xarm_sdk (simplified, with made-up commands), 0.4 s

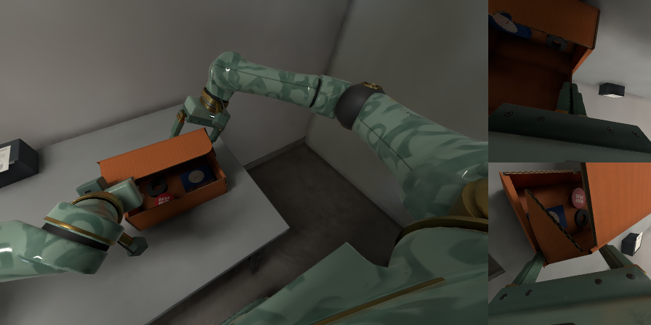R 574 -98 125, 7 57 -82, -1 82 57, 100. L 493 98 144, 79 0 -61, -3 100 -3, 3. Base. Camera 169 -38 500, 55 -31 -77, -49 -87 0
right.set_servo_cartesian([573.5, -98.3, 125.3, 145.3, 3.8, 178.0])
right.set_gripper_position(775)
left.set_servo_cartesian([493.0, 97.7, 144.5, -177.3, 52.4, -176.4])
left.set_gripper_position(20)
base.move(0.0, 0.0, 0.0)

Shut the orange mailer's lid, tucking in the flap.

right.set_servo_cartesian([572.0, -98.4, 117.2, 145.3, 3.8, 178.6])
right.set_gripper_position(774)
left.set_servo_cartesian([478.6, 100.7, 148.2, -179.3, 47.6, -179.4])
left.set_gripper_position(136)
base.move(-0.1, 0.1, 0.0)
